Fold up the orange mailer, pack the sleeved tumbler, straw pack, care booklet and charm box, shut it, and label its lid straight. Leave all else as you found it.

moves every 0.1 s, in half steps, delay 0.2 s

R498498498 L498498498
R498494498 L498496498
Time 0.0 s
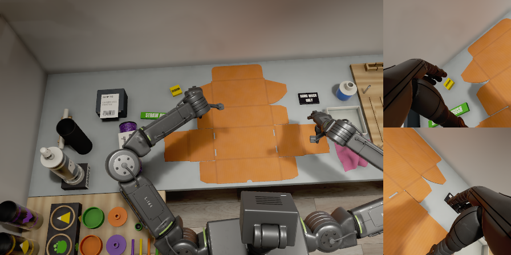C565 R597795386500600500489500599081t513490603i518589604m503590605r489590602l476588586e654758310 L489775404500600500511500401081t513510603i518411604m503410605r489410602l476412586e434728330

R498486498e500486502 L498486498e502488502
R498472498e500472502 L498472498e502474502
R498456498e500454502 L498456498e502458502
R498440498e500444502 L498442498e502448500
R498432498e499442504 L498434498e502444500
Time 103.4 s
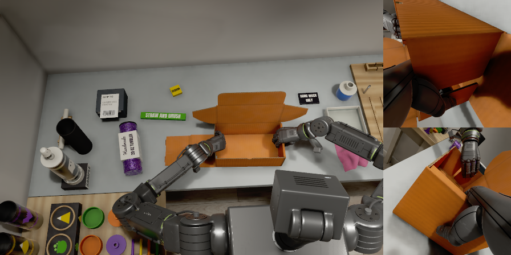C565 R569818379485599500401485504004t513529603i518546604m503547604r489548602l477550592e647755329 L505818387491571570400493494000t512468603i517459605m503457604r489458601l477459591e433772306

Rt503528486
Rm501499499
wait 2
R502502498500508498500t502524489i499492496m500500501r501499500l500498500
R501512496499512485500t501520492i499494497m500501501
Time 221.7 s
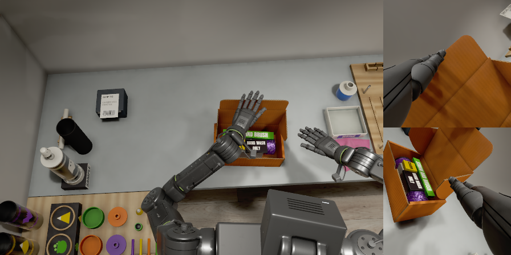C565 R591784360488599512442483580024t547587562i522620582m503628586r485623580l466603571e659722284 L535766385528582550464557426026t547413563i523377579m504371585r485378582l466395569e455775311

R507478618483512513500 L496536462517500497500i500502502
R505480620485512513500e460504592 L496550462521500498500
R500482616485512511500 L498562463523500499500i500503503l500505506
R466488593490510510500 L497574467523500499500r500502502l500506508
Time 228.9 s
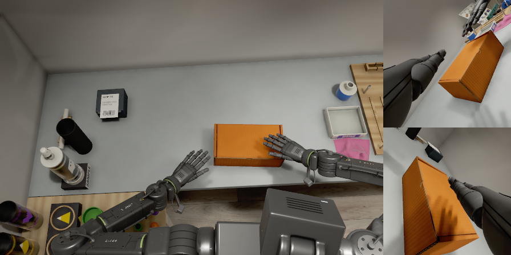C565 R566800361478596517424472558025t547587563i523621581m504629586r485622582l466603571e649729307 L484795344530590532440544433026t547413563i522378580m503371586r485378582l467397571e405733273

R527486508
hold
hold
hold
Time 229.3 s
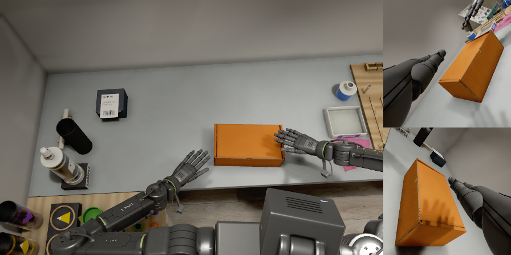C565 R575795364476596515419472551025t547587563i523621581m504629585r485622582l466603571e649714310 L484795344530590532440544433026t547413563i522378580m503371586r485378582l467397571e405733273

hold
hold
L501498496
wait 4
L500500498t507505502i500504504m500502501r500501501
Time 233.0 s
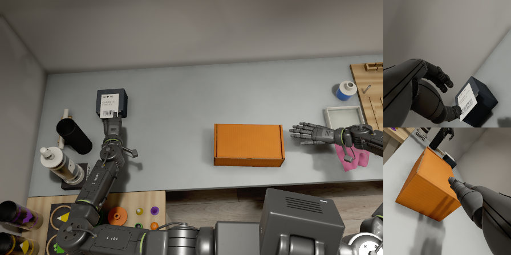C565 R594805375474596510410472534025t547587563i523621581m504629585r485622582l466603571e644717317 L408788394474583550495550414031t513482604i520439605m505439605r492466556l482467551e407737280

hold
L483496513
hold
hold
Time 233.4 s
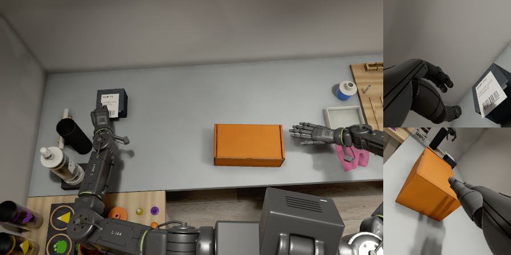C565 R594805376474596509410472534025t547587563i523621581m504629585r485622582l466603571e644717317 L395787402464580548505553415031t513482604i520439605m505439605r492466556l482467551e410743288

hold
L497524505512502501500
L494550511522504501500
L493576513530504502500
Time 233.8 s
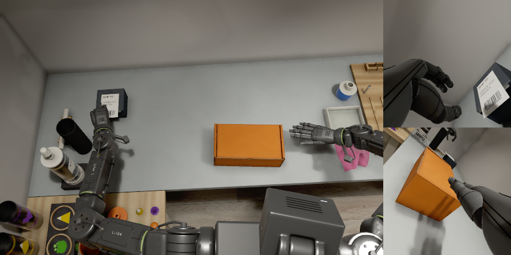C565 R594805375474596510410472534025t547587563i523621581m504629585r485622582l466603571e644717317 L395786402463580548505553415031t513482604i520439605m505439605r492466556l482467551e411744288

L492586510534502503500
L491594504534500503500
L494604501531498500500
L502600509524498501500
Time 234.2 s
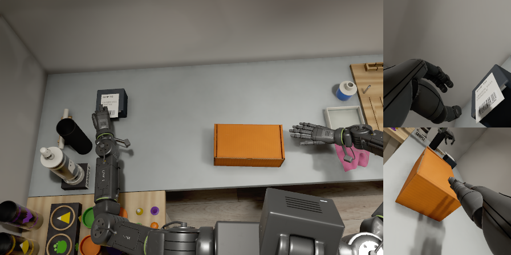C565 R594805375474596510410472534025t547587563i523621581m504629585r485622582l466603571e644717317 L394795406464570561502566425031t513482604i520439605m505439605r492466556l482467551e421761289

L512586521516498499500
L517556536
L513532544506500499500
L507514542
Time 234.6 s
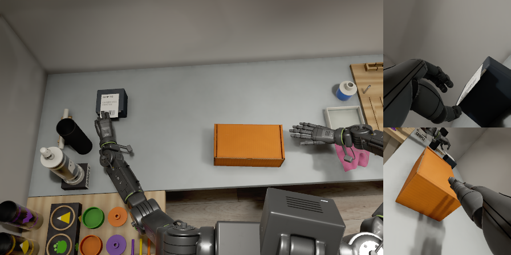C565 R594805376474596509410472534025t547587563i523621581m504629585r485622582l466603571e644717317 L392809408463562569502575434031t513482604i520439605m505439605r492466556l482467551e446776302

L505502536
L503496525
hold
hold
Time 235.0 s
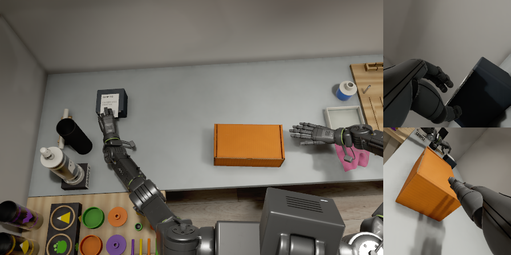C565 R594805375474596509410472534025t547587563i523621581m504629585r485622582l466603571e644717317 L393812415463560571502577436031t513482604i520439605m505439605r492466556l482467551e447768315

hold
hold
hold
hold
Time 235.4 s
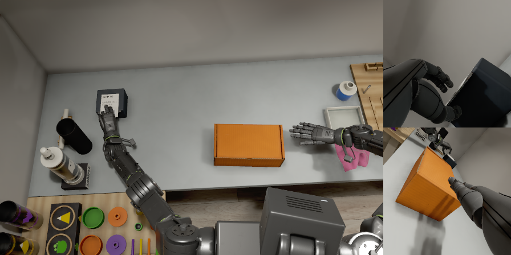C565 R594805375474596509410472534025t547587563i523621581m504629585r485622582l466603571e644717317 L393812416463560571502576436031t513482604i520439605m505439605r492466556l482467551e445764319

hold
L503496495
hold
hold
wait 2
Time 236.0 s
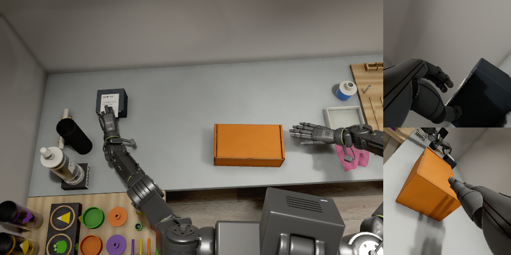C565 R594805375474596509410472534025t547587563i523621581m504629585r485622582l466603571e644717317 L393812416463561570502576435031t513482604i520439605m505439605r492466556l482467551e445765318

hold
Lt500496500i500504500m500504500
hold
Lt500496500i500504500m500504500
Lt500496500i500504500m500504500
Li500504500m500504500
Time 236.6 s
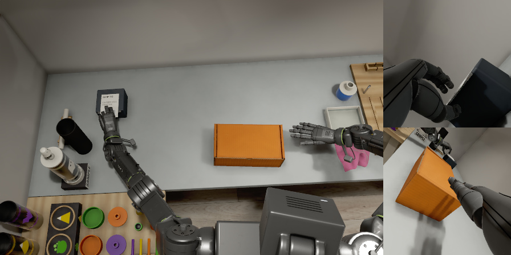C565 R594805375474596509410472534025t547587563i523621581m504629585r485622582l466603571e644717317 L393812416463561570502576435026t513480604i520442605m505442605r492466556l482467551e446765318

Lt500497500i500504500m500504500
Lt500497500i500504500m500504500
Lt500496500i500505500m500504500
Lt500496500i500505500m500505500
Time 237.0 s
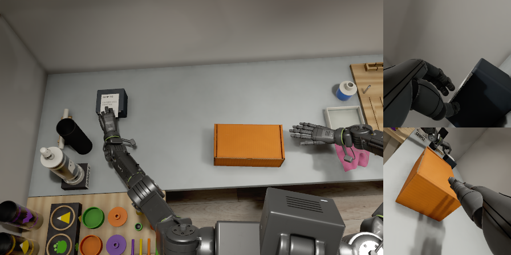C565 R594805375474596509410472534025t547587563i523621581m504629585r485622582l466603571e644717317 L393812416463561570502576435017t513476604i520447605m505446605r492466556l482467551e446765318

Lt500496500i500505500m500505500
Lt500496500i500505500m500505500
Lt500496500i500500499m500505500
Lt500495500i500499499m500505500
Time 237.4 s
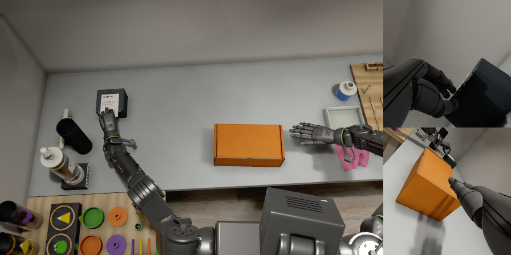C565 R594805375474596509410472534025t547587563i523621581m504629585r485622582l466603571e644717317 L393812416463561570502576436008t513472604i520452606m505452605r492466556l482467551e446765318

Lt500497499i499505499m500501499l500500499
Lt501492497i499507499m500503498r500500498l500500498
hold
Lr500500497l501500498
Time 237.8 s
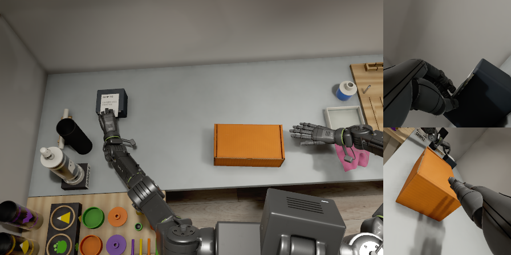C565 R594805375474596510410472534025t547587563i523621581m504629585r485622582l466603571e644717317 L393811416463560571502577436005t513470605i520452605m505455606r492466556l482467550e446765318

Li499506498m499504498l501500498
Lt501494498i498507497m499505497r500500498
Lt501493497r500500498l500500498
Lt501491497i498508497r500500498l500500498
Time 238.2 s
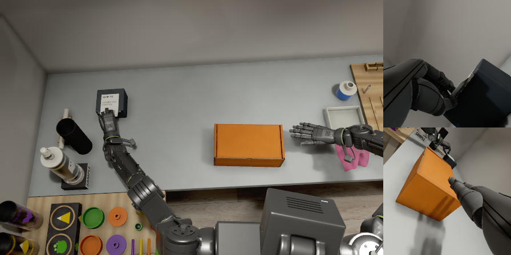C565 R594805375474596510410472534025t547587563i523621581m504629585r485622582l466603571e644717317 L393811416463560571502577436001t513468603i520454606m506455605r492466553l483467548e446765318

Lt501491497m500505497r500500498
Lt501490497i498509497r500500498l500499498
Lm500506497
Lr499499498
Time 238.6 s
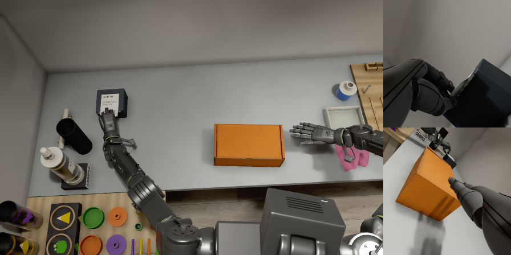C565 R594805375474596510410472534025t547587563i523621581m504629585r485622582l466603571e644717317 L393811416463560571502577436000t513467603i520454605m505455604r492466550l482467545e446765318

Li498509496l500499499e489496496
hold
Le481494492
Lm499505498r500499499l500499499
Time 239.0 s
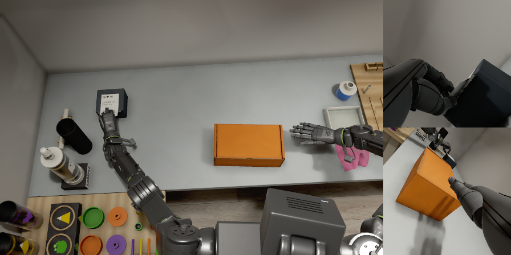C565 R594805375474596510410472534025t547587563i523621581m504629585r485622582l466603571e644717317 L393811416463560571502577436000t513467603i519455605m506456604r491466548l482466544e446765318

Le483492494
hold
Le484490497
hold
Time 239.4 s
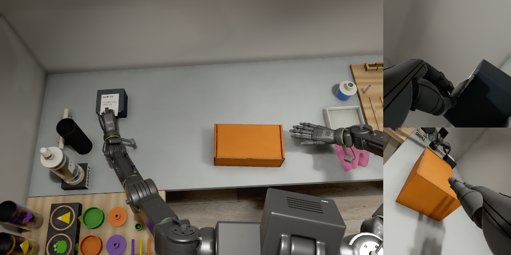C565 R594805375474596510410472534025t547587563i523621581m504629585r485622582l466603571e644717317 L394811416463560571502577436000t512467603i519455605m505456604r491465547l482464543e443765316

Le484488501
hold
Le485486503
hold
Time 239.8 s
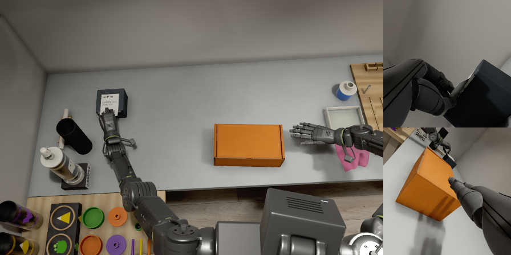C565 R594805375474596510410472534025t547587563i523621581m504629585r485622582l466603571e644717317 L394811416463560571502577436000t512467603i519455605m505456604r491465547l482464543e441764316

L499502494e481490494
L499494487
L500486482
L501478476
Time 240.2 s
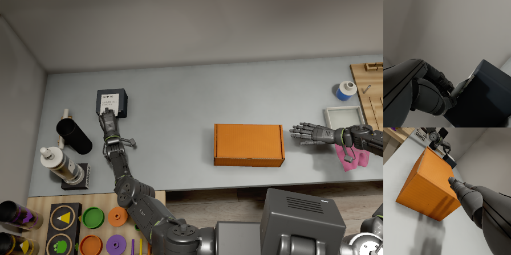C565 R594805375474596509410472534025t547587563i523621581m504629585r485622582l466603571e644717317 L394811416463560571502577436000t512467603i519455605m505456604r491465547l482464543e439762315

L502466470
L503454466i498510497m499505498r500499500
L502444470t500494498i499508498
L504436472t500496499i500505498m500503499
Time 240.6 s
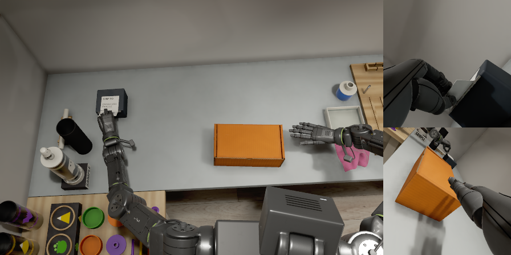C565 R594805375474596509410472534025t547587563i523621581m504629585r485622582l466603571e644717317 L393808413463561570503576435000t513466603i519457605m505456604r491465547l482464543e432763306

L502428470502500500500t500495498e481514435
L503422466506500499500t501492497i499504498e487516436
L500418461516500501500t500493498i499503499e486510442
L500418461528500502500t500492497m500503498
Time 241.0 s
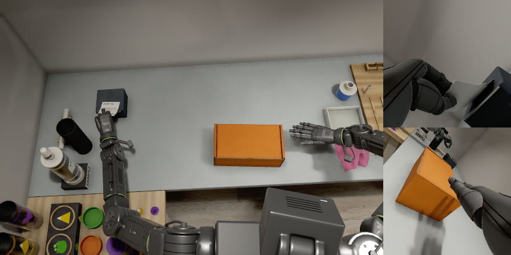C565 R594805376474596509410472534025t547587563i523621581m504629585r485622582l466603571e644717317 L394799409463561570503576435000t512467604i520458604m505457605r492464547l482464543e428766295

L500422461538500502500t501491497i498505498m500504498
L504428464545500501500t501490496i498506497m499505497
L522442466543502501500
L560462468533502501500t501489496i499507497
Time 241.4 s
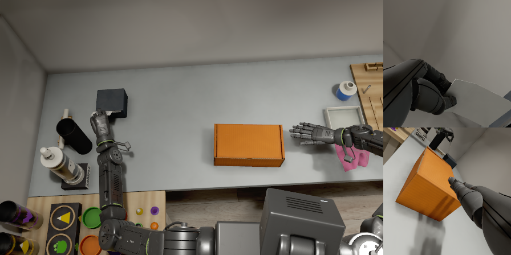C565 R594805375474596510410472534025t547587563i523621581m504629585r485622582l466603571e644717317 L394786403462550578502584446000t512466604i519458605m506457605r492464547l482464543e425766286

L595482469m500505498
L619494470510502500500e550556458
L627498470e560558460
L631500469504504501500
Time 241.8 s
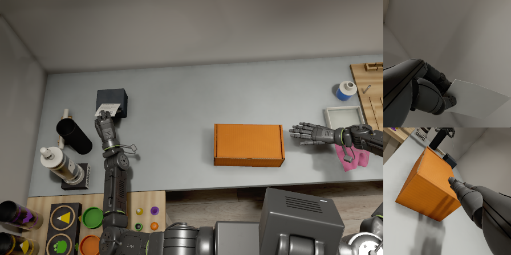C565 R594805375474596509410472534025t547587563i523621581m504629585r485622582l466603571e644717317 L402780399463537585502592460000t512466604i520458604m505457605r492464547l482464543e426768281

L631500469
L631500469
L631500471504502501500
L631500471504502499500
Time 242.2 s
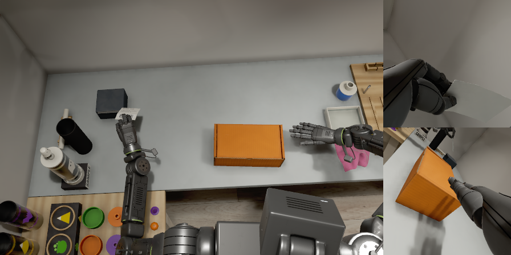C565 R594805375474596509410472534025t547587563i523621581m504629585r485622582l466603571e644717317 L423780395464536586501592462000t512466604i520459604m505457605r492464547l482464543e436777274

L631500471504504499500e572534479
L631500471e570528480
L631500471
L631500471502504500500
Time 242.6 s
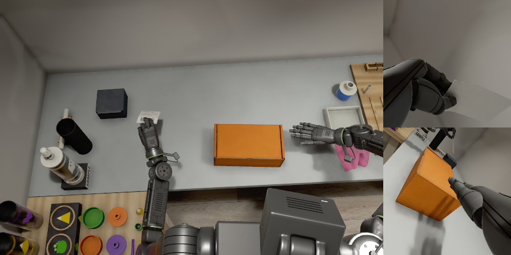C565 R594805375474596509410472534025t547587563i523621581m504629585r485622582l466603571e644717317 L443781391465534587501593463000t512466604i520459604m505457605r492464547l482464543e449785270

L631500471504504501500
L631500471t500491497i498505498e555514491
L631500471504502499500t501489496i498506498m499506497e541510499
L631502471e529506506
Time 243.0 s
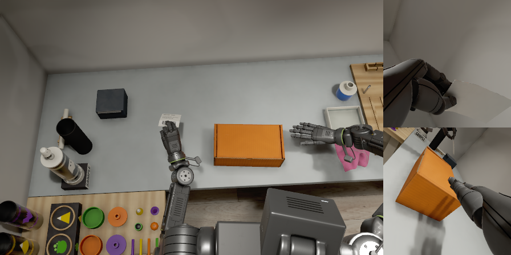C565 R594805375474596509410472534025t547587563i523621581m504629585r485622582l466603571e644717317 L464781387466533588500593464000t512466604i520459604m505457605r492464547l482464543e460788267

L629502470502502498500e519504518
L629502470502504500500e510504529
L629502470502504500500e513504535
L629502470502504500500e513504546
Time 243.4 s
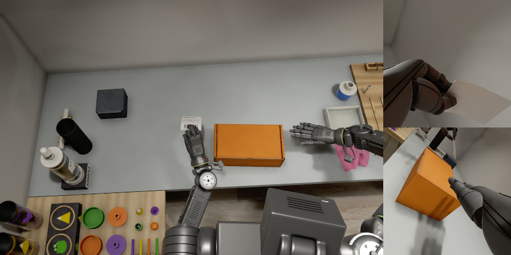C565 R594805375474596509410472534025t547587563i523621581m504629585r485622582l466603571e644717317 L484781383466532588500594466000t512467604i520459605m505457605r492464547l482464543e466790267

L629502470e524502548
L629502470502504500500e545504540
L629502470e566504526
L629502468504504499500
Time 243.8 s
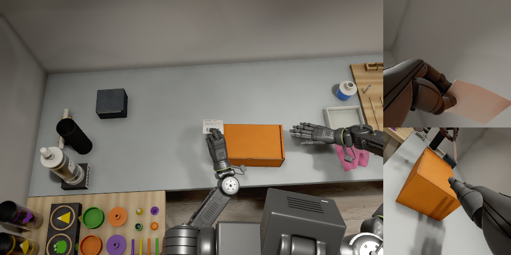C565 R594805375474596509410472534025t547587563i523621581m504629585r485622582l466603571e644717317 L504782379467531589499594467000t512467604i520459605m504457605r492464547l482464543e468790273

L629500468
L629500470e585496524
L612500475e565494532
L574500481502502500500
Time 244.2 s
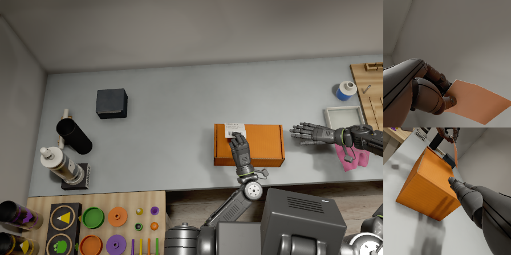C565 R594805375474596510410472534025t547587563i523621581m504629585r485622582l466603571e644717317 L525782375468530590499595468000t512467604i520459605m504457605r492464547l482464543e479791276

L537498489
hold
Lt500493498i498504498m500503499
hold
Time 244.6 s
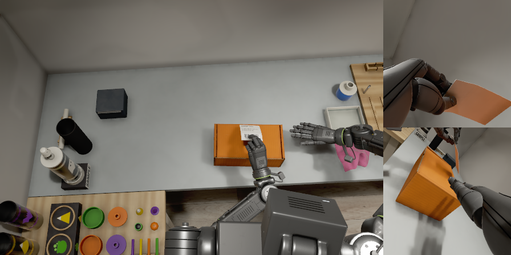C565 R594805375474596509410472534025t547587563i523621581m504629585r485622582l466603571e644717317 L537782372469529591499595469000t512467604i520459605m504457605r492464547l482464543e488790280

hold
hold
hold
L496502501
hold
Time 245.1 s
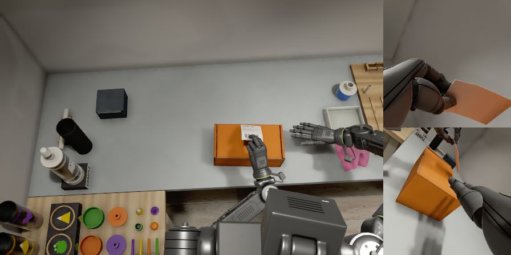C565 R594805375474596509410472534025t547587563i523621581m504629585r485622582l466603571e644717317 L537782372469529591499595469000t512467604i519458605m505457605r492464547l482464543e488790281

hold
L496500499
hold
hold
L498508500498496498500
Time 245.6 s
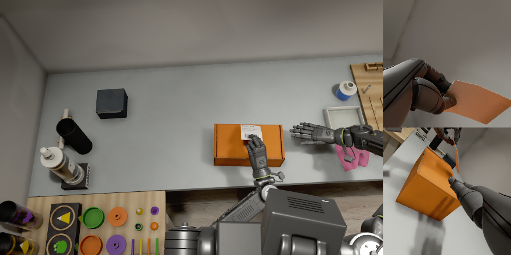C565 R594805375474596509410472534025t547587563i523621581m504629585r485622582l466603571e644717317 L537782373469529591499595469000t512467604i519458605m505457605r492464547l482464543e488790281

L500518502499494496500e509496516
L499528504499490496500e513494523
L499532504499490496500e514494530
L500532502e511494525
L498532498500494498500e504496521
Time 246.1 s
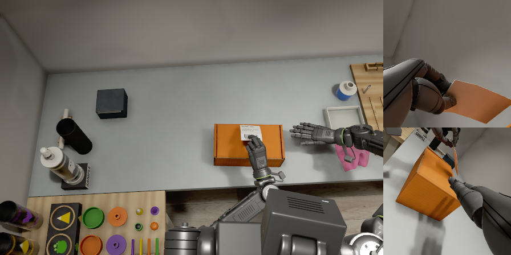C565 R594805375474596510410472534025t547587563i523621581m504629585r485622582l466603571e644717317 L537785373467530590501595469000t512467604i519458605m505457605r492464547l482464543e488790282

L498532491e496498520
L497534485498498500500e494500511
L496534483496500499500
L496534483
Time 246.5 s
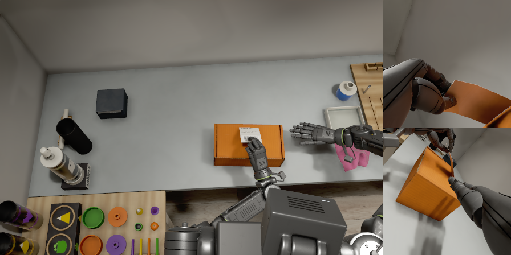C565 R594805375474596509410472534025t547587563i523621581m504629585r485622582l466603571e644717317 L537790373464530589503595469000t512467604i519458605m505457605r492464547l482464543e489789286

L497534485496500499500
L499534487
L498534491496500499500
L497532493
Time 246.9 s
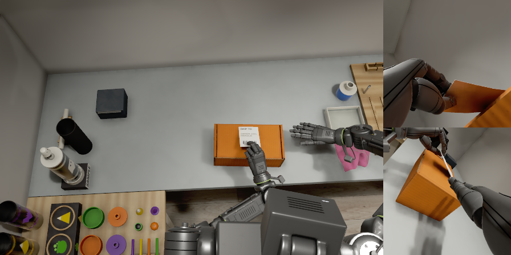C565 R594805375474596509410472534025t547587563i523621581m504629585r485622582l466603571e644717317 L537795371464531588503595468000t512467604i519458605m505457605r492464547l482464543e488789286

L497524495e510500492
hold
hold
hold
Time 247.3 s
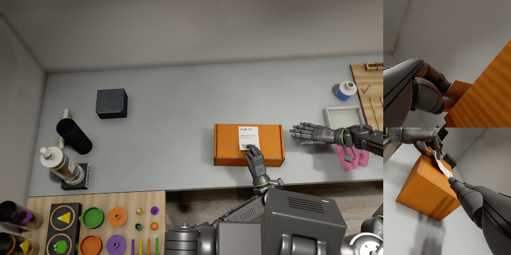C565 R594805375474596509410472534025t547587563i523621581m504629585r485622582l466603571e644717317 L537801370464533588504594466000t512467604i519458605m505457605r492464547l482464543e490789285

hold
R462496506497498493500
R426492513494496489500e468492536
R394488518491494484500e452488551
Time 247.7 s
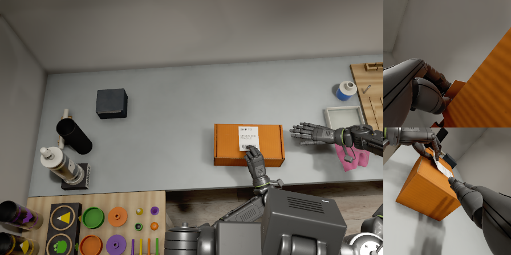C565 R594805375474596509410472534025t547587563i523621581m504629585r485622582l466603571e644717317 L537801370465533587504594466000t512467604i519458605m505457605r492464547l482464543e490789284

R381488522492494482500e440484559
R378486523492494482500e429480565
R379488521491494484500e416478568
R388494517493496486500e417486562
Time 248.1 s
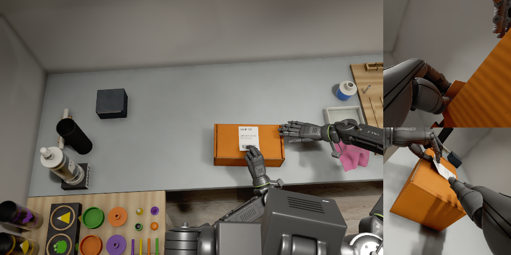C565 R582805378480598505408480532025t547587563i523621581m504629585r485622582l466603571e638715323 L537801370464533587504594466000t512467604i519458605m505457605r492464547l482464543e490789284

R403504512e424494551
R423518508e441510536
R440528504e453526527
R461536500e470534516
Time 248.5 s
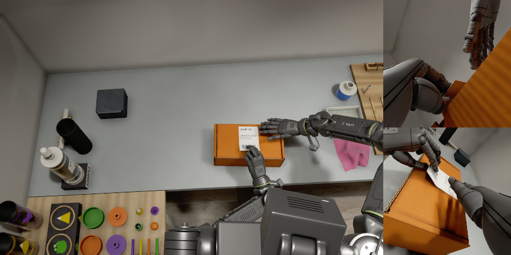C565 R565804381488599500405489531025t547587563i523621581m504629585r485622582l466603571e625712333 L537801370464533587504594466000t512467604i519458605m505457605r492464547l482464543e490789284

R478540497e482538508
R490538498e489536504
R496532499e494532501
R498522498e496526501
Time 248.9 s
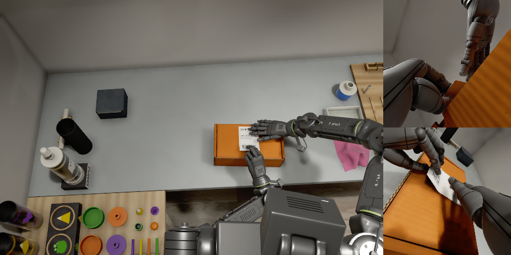C565 R557809381489599500405489530025t547587563i523621581m504629585r485622582l466603571e619716336 L537801370464533587504594466000t512467604i519458605m505457605r492464547l482464543e490789284

Re496514501
Rm499498503
Rm499496505r500497503 Lt499492497m500504498
Rm499495506r500497504
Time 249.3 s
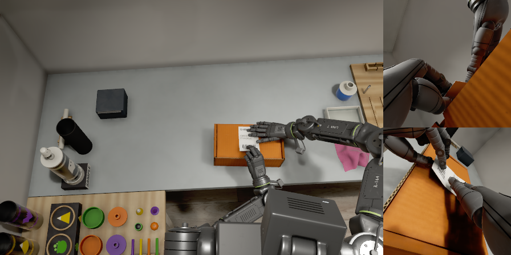C565 R557812381487599501406487530027t547587563i523622580m504632581r485624579l466603571e620720336 L537801370464533587504594466000t512467604i519458605m505457605r492464547l482464543e490789284

Rm499496506r500496504
Rr500496505 Lt500494498i500503499m500503499
Ri500498501m499495507r500495505 Lt500498500i500501500m500501500
Rm498493508r500496505 L498498500t500501500i500499500m500499500
